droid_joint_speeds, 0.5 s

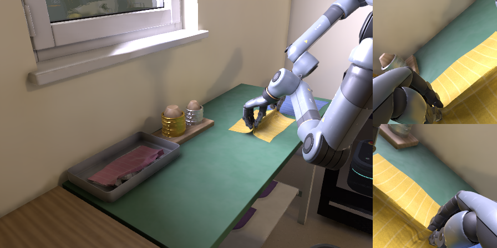R joints 81 72 -112 115 -144 40 -92, 475 -209 826, -5 0 -100, 100 8 -5, 0, tips 13 45 123, 24 55 124, 6 59 126, -13 51 121. L joints 12 12 -54 104 -15 -81 59, 475 -17 823, -1 0 -100, -100 0 1, 0, tips 15 -44 123, 24 -56 124, 6 -55 125, -13 -50 121. Torso joints 690. Base. Camera -11 978 1344, 58 -69 -43, -77 -63 -3

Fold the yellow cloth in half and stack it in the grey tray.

[0.05, 0.05, -0.01, 0.04, 0.07, 0.00, -0.06, 1.00, 0.000, 0.000, 0.000, 0.000, 0.000, 0.000, 0.000, 0.000, 0.000, 0.000, 0.000, 0.000, 0.01, -0.01, 0.01, 0.05, 0.01, -0.05, -0.03, 1.00, 0.000, 0.000, 0.000, 0.000, 0.000, 0.000, 0.000, 0.000, 0.000, 0.000, 0.000, 0.000, 0.000, 0.000, 0.000, 0.000]
